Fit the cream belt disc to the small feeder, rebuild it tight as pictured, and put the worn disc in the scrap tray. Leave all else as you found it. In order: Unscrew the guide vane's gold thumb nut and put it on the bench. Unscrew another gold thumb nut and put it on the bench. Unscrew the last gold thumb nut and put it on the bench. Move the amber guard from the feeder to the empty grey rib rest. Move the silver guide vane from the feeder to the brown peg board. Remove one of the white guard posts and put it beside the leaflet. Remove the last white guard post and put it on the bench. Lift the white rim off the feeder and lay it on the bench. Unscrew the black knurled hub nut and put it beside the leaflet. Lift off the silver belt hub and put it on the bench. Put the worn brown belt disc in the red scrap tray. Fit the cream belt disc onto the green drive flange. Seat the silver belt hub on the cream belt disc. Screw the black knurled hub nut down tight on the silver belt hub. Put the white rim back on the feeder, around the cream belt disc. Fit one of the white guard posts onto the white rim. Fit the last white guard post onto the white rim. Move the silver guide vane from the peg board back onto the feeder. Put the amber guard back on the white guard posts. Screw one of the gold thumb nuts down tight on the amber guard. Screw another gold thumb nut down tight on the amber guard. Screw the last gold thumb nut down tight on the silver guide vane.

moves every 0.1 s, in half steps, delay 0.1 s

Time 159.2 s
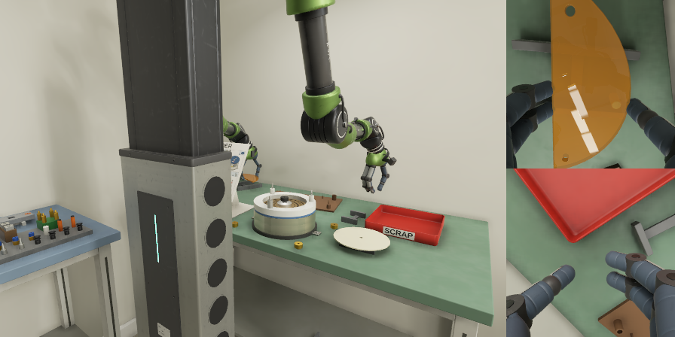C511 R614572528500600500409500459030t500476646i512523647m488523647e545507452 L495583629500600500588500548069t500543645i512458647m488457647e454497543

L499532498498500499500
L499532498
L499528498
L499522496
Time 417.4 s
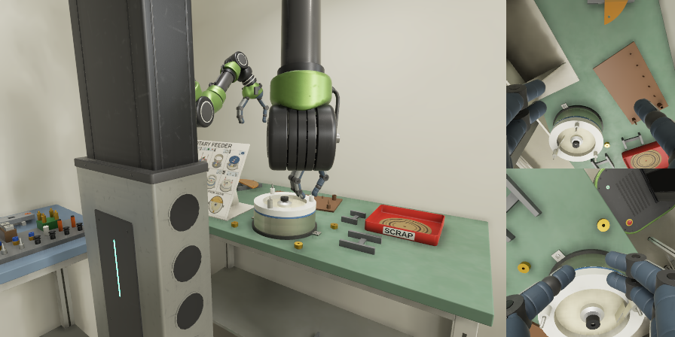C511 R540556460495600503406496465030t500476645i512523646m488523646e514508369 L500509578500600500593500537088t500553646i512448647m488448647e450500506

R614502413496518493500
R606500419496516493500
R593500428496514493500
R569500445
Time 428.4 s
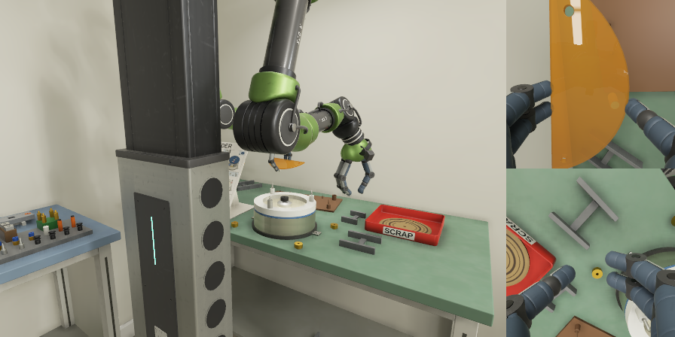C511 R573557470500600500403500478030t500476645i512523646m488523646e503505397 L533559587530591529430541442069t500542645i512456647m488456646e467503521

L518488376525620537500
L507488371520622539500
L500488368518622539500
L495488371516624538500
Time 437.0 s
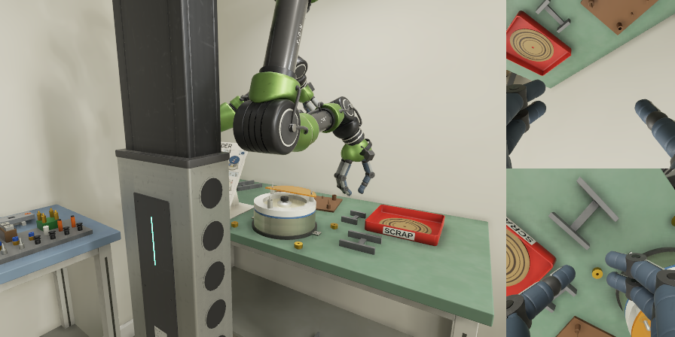C511 R573557470500600500403500478030t500476645i512523646m488523646e504505397 L559508532557580516480495598088t500553645i512448647m488448647e457510495

L502500578444404456500
L499502585441402453500
L496502589440404451500
L493498592438406448500
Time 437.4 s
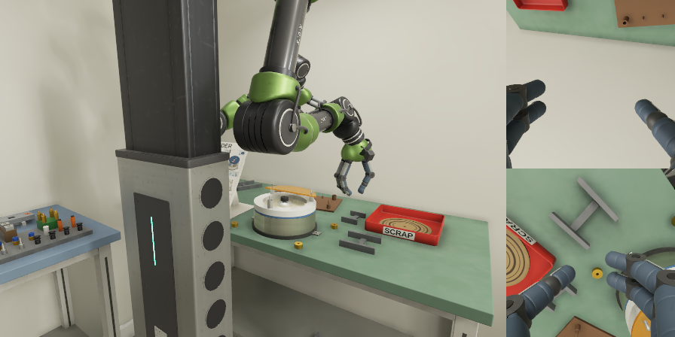C511 R573557470500600500403500478030t500476645i512523646m488523646e504505397 L560508545566571526436534569088t500553645i512448647m488448647e463508499

L490496595437408446500
L486488596436412443500
L480486596434414441500
L469484591432416442500
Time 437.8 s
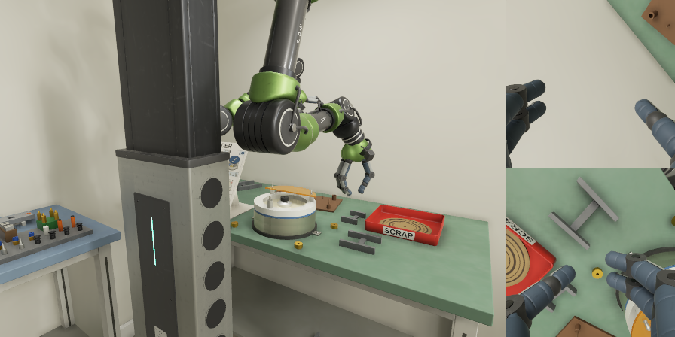C511 R573557470500600500403500478030t500476645i512523646m488523646e504505397 L559507561570560538432572512088t500553645i512448647m488448647e466507505

L454484584429416445500
L440484576428418449500
L428484566425418452500
L414488556423418456500
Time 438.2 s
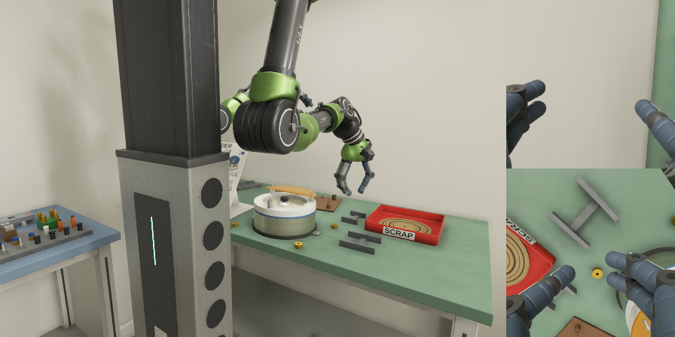C511 R573557470500600500403500478030t500476645i512523646m488523646e503505397 L552505576567556549466582453088t500553645i512448647m488448647e464506512

L403490544420416461500
L391496528417412469500
L381500512413408476500
L370510494410402486500
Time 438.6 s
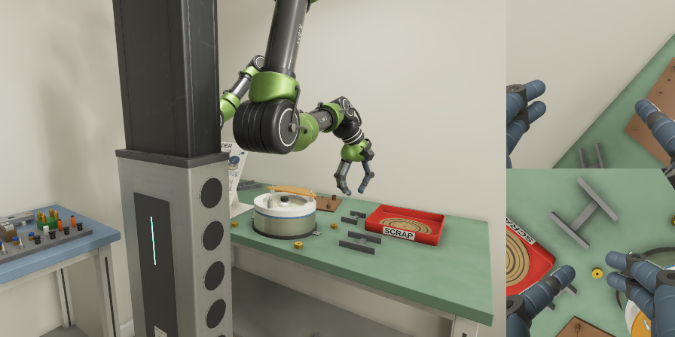C511 R573557470500600500403500478030t500476645i512523646m488523646e503505397 L535504583555566552516552416088t500553645i512448647m488448647e457507515

L361514481408396493500
L358518466410390502500
L362518459412384507500
L377512465423382506500
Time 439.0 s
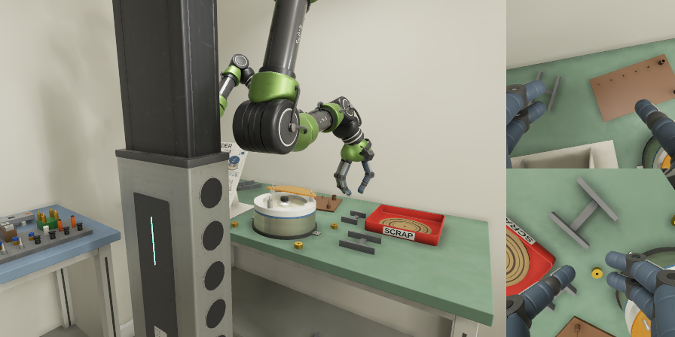C511 R573557470500600500403500478030t500476645i512523646m488523646e503505397 L512507580530588537568507427088t500553645i512448647m488448647e450509513

L396506479437378502500
L409502489449376502500
L417502492457374504500
L422504489462376507500
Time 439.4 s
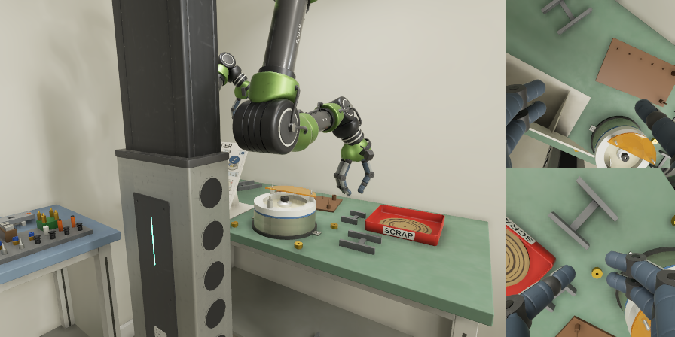C511 R573557470500600500403500478030t500476645i512523646m488523646e504505397 L494508576510598515599491490088t500553645i512448647m488448647e445510509

L429506487467384511500
L452504488479418508500
hold
L491500495497484503500
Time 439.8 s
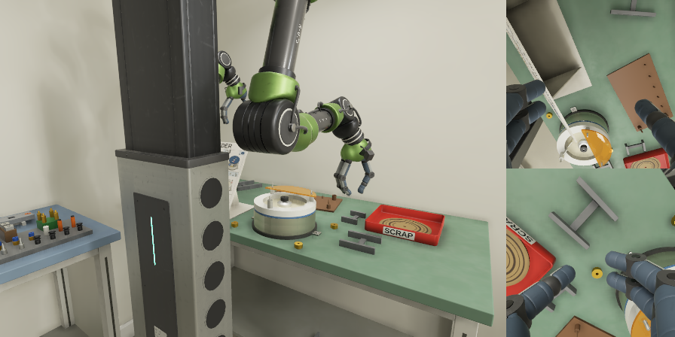C511 R573557470500600500403500478030t500476645i512523646m488523646e504505398 L483509574501600501587499549088t500553645i512448647m488448647e442511505

hold
hold
hold
B497500500
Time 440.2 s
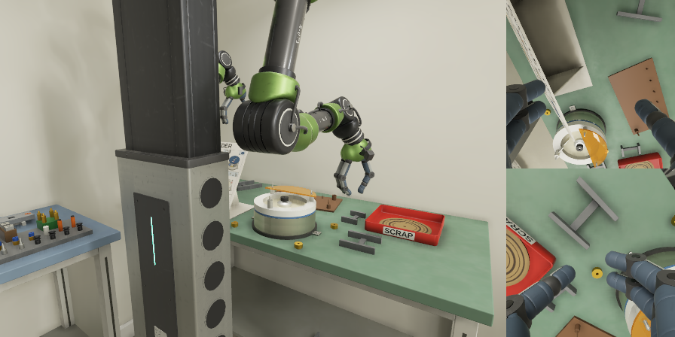C511 R573557470500600500403500478030t500476645i512523646m488523646e504505398 L482509574500600500585500552088t500553645i512448647m488448647e442511505

B489498500
B477496500
B464494501
B453493501
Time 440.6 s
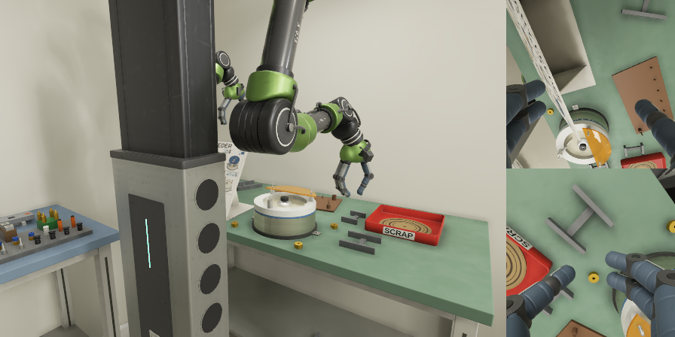C511 R571557466499600500403499478030t500476645i512523646m488523646e501505393 L480510569500600499585501552088t500553645i512448647m488448647e440511501

B444491501
B438490500
B435490500
L503500503 B435490501
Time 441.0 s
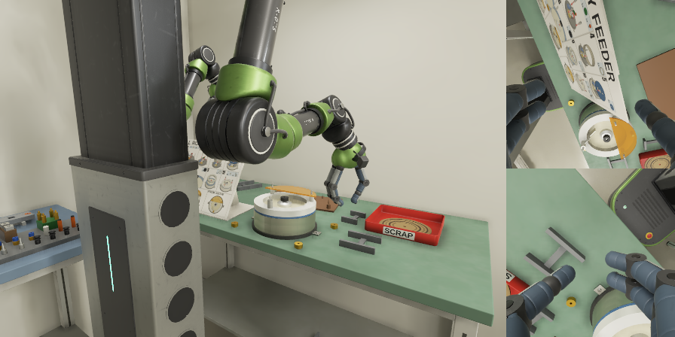C511 R558556442500600500403500477030t500476645i512523646m488523646e490505373 L467509546500600500585500552088t500553645i512448647m488448647e429511481

B437490501
B441490501
B447492500
B455493501
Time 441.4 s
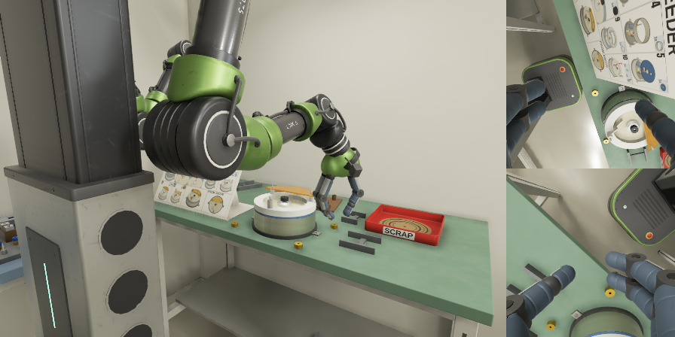C511 R546557420500600500403500477030t500476645i512523646m488523646e478505350 L455509523500600500585500552088t500553645i512448647m488448647e417511457

B466495500
B478496500
hold
hold
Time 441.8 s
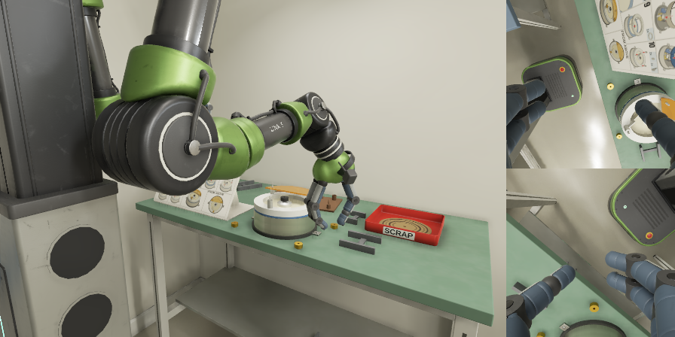C511 R539556407500600501403500477030t500476645i512523646m488523646e471505336 L448509510500600500585500552088t500553645i512448647m488448647e410511444

hold
hold
hold
hold
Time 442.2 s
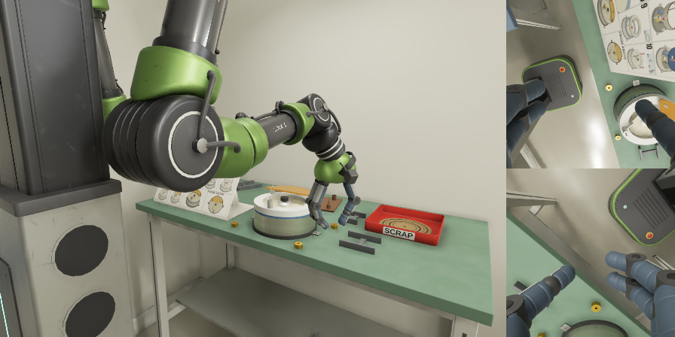C511 R541557410500600500403500477030t500476645i512523646m488523646e471505336 L449510513500600500585500552088t500553645i512448647m488448647e410511444

hold
hold
hold
hold
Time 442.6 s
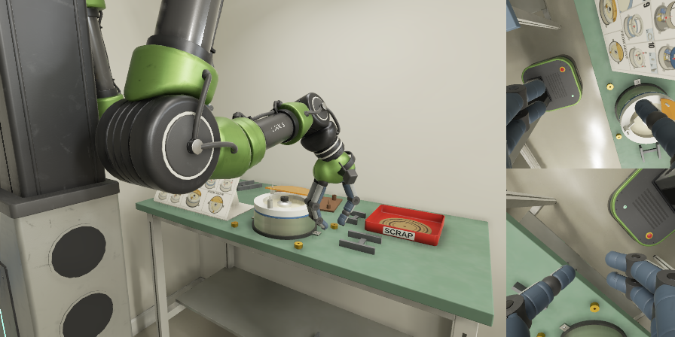C511 R540557408500600500403500477030t500476645i512523646m488523646e471505336 L448509512500600500585500552088t500553645i512448647m488448647e409511443

hold
hold
hold
R508508528500496500500
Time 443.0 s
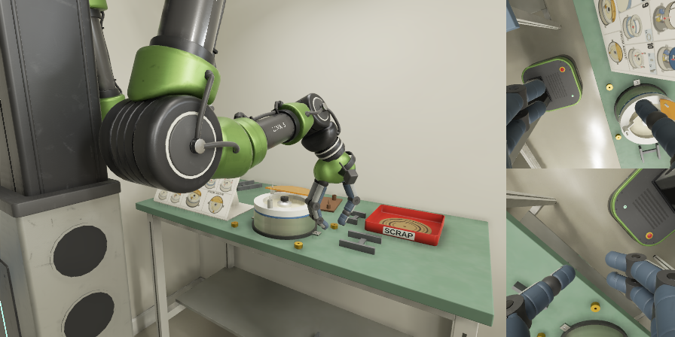C511 R540557409500600500403500477030t500476645i512523646m488523646e471505336 L449509512500600500585500552088t500553645i512448647m488448647e410511444

R521518563500494500500
R534530602499490502500
R542536625499488502500
R546540639499486502500
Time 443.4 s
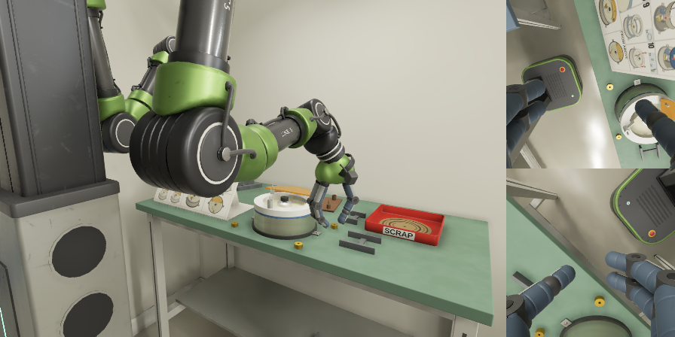C511 R544560420499600500404499473030t500476645i512523646m488523646e477508342 L449509512500600500585500552088t500553645i512448647m488448647e410511444

R547540643499486502500
R545538641501486502500
R545538641501486502500
R545538641501486502500
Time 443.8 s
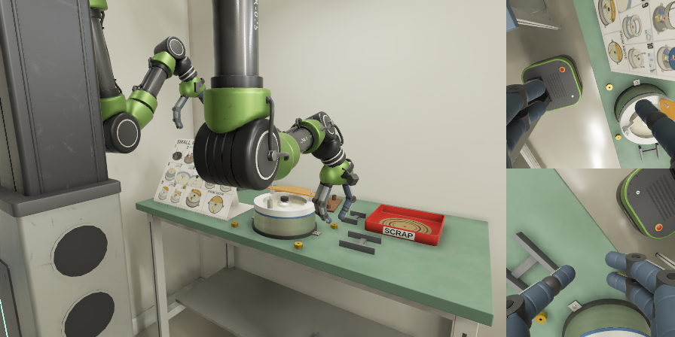C511 R552567444498600499406497466030t500476645i512523646m488523646e491512362 L449509512500600500585500552088t500553645i512448647m488448647e410511444

R547540643501486502500
R547540643501484502500
R547540642502484501500
R547538637500484500500
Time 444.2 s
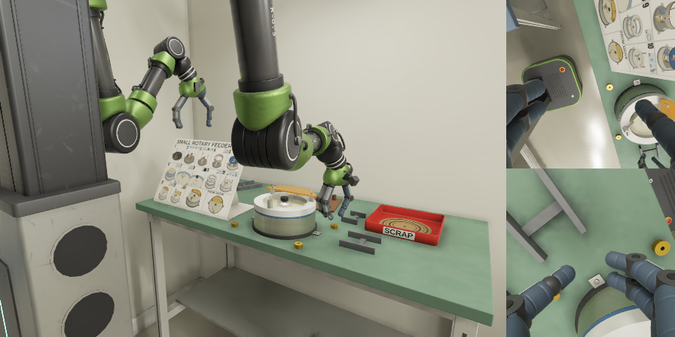C511 R559575468496600498410495458030t500476645i512523646m488523646e503510384 L449509512500600500585500552088t500553645i512448647m488448647e409511443

R543540630500486500500
R531546597
R519550562502494501500
R509538526
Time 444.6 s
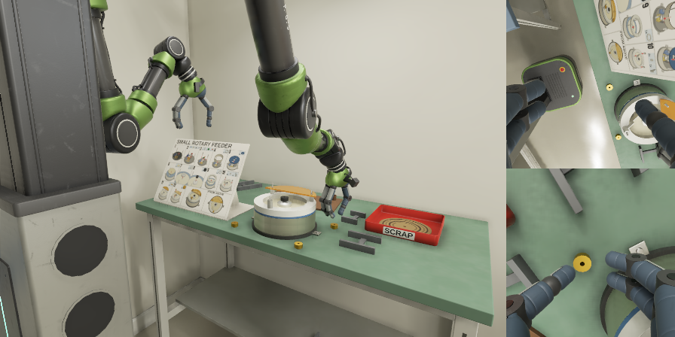C511 R566582489496600497413495451030t500476645i512523646m488523646e515499407 L449509512500600500585500552088t500553645i512448647m488448647e409511443

hold
hold
hold
hold
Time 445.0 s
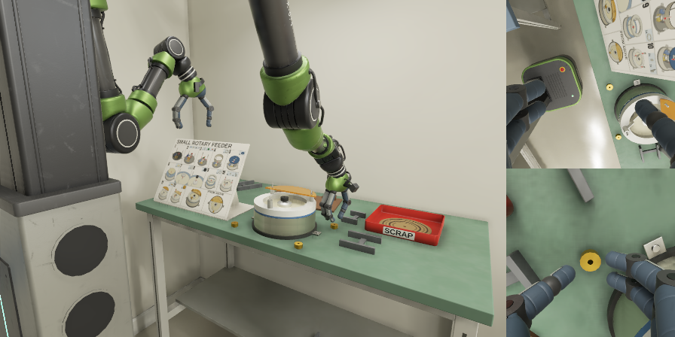C511 R567586491496600497413495450030t500476645i512523646m488523646e518495413 L449509512500600500585500552088t500553645i512448647m488448647e409511443

hold
R499512502
R499526502
R499536502
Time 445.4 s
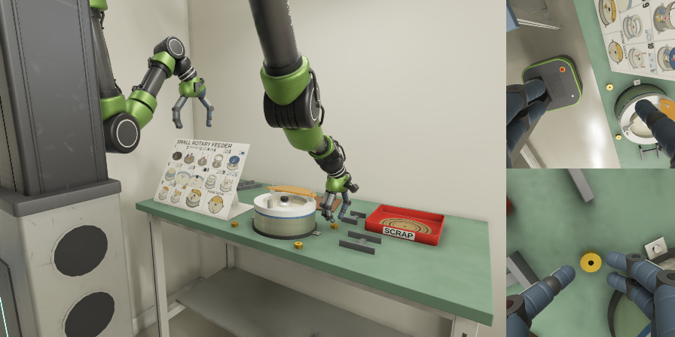C511 R567587492496600498413495450030t500476645i512523646m488523646e518494414 L449509512500600500585500552088t500553645i512448647m488448647e409511443

R498538499
R498526499
hold
hold
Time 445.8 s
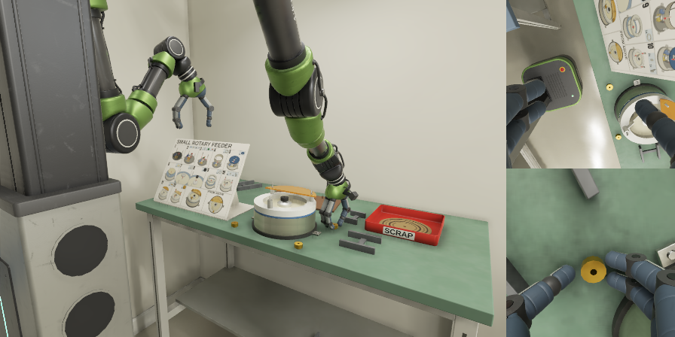C511 R567593492496600497413495450030t500476645i512523646m488523646e521489420 L449509512500600500585500552088t500553645i512448647m488448647e409511443

hold
hold
Rt500499500
Rt500504500i500496500m500495500
hold
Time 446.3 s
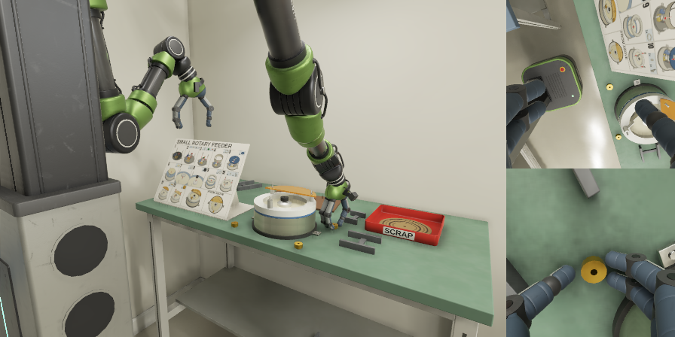C511 R567593492496600498413495450030t500476645i512523646m488523646e521488421 L449509512500600500585500552088t500553645i512448647m488448647e409511443

Rt500504500i500496500m500495500
Rt500504500i500496500m500495500
Rt500504500i500496500m500495500
Rt500504500i500496500m500495500
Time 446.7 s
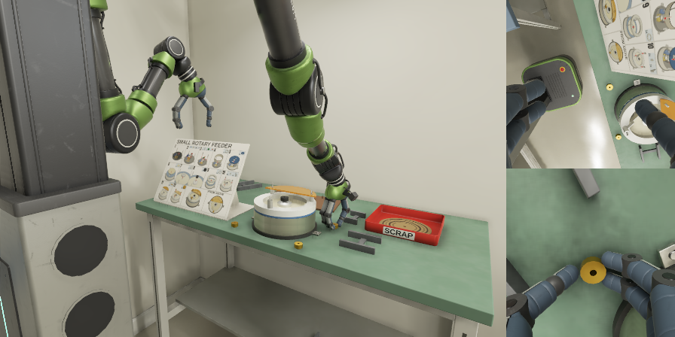C511 R567593492496600498413495450021t500480645i512519646m488517647e521488421 L449509512500600500585500552088t500553645i512448647m488448647e409511443

Rt500501500i500495500m500495500
Rt500503499i500498499m500497499
Rt500510496i500493497m500493497
Rt500516493i500489495m500489495
R499486496t500516493m500489495
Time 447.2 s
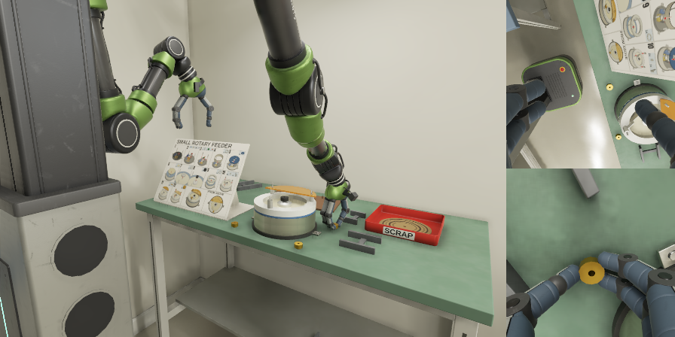C511 R567593492496600498413495450015t500483645i512515646m488514646e521488421 L449509512500600500585500552088t500553645i512448647m488448647e409511443

R499464496i500488496m500488495
R499438496
R499412498
R494398498
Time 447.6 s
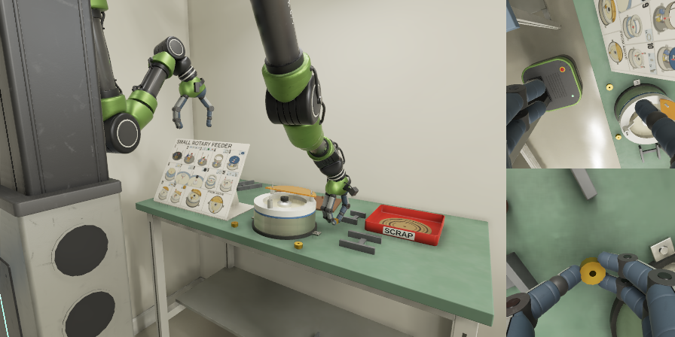C511 R567587492496600498413495450013t500484644i512515646m488513646e519492416 L449509512500600500585500552088t500553645i512448647m488448647e409511443

R490390499500500500500
R476388503500494500500
R457386510500482500500
R434392518500470500500
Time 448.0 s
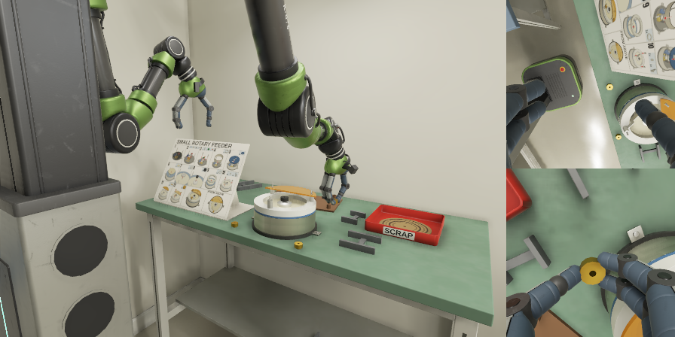C511 R565569492496600498414496449013t500484644i512515646m488513646e514498408 L449509512500600500585500552088t500553645i512448647m488448647e409511443

R416400521498460501500
R415424520498462501500
R428456518499468502500
R452482513499480502500
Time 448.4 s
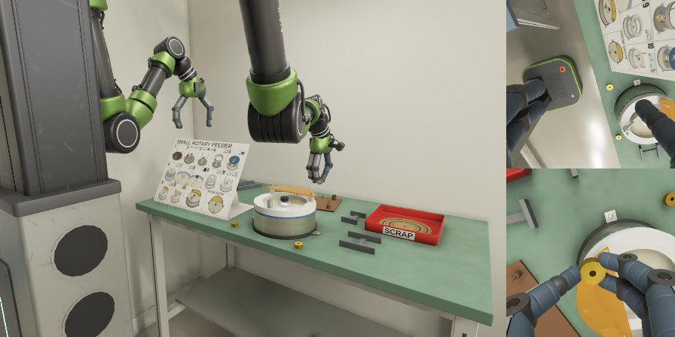C511 R552554496497600497426495433013t500484644i512515646m488513646e509501405 L449509512500600500585500552088t500553645i512448647m488448647e409511443

R475496505
R492500500499496502500
R499500498
hold
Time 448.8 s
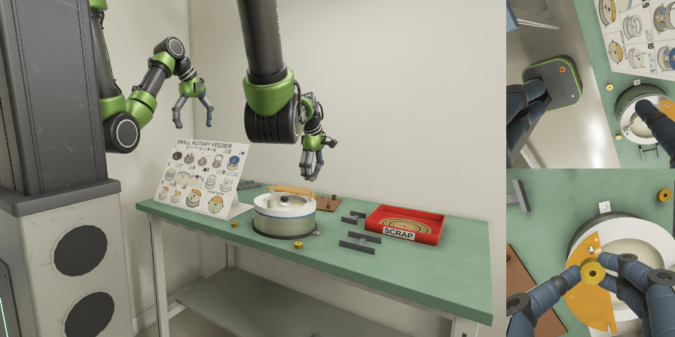C511 R547553497496600496431495428013t500484644i512515646m488513646e507501405 L449509512500600500585500552088t500553645i512448647m488448647e409511443

hold
R499508496
R499518496
R500526494
R500526494
